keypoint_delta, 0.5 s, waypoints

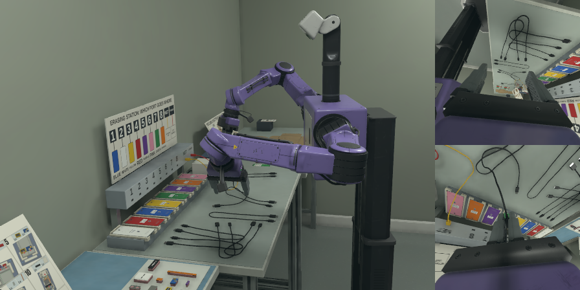R 5 444 1772, -27 96 -11, 38 0 -92, 11. L 21 450 1247, 17 82 55, -96 0 29, 84. Base. Camera 691, -1 24 97, 100 5 0

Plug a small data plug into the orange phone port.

R553361520459481484447481503 L500500500500499500500499500 B500500500
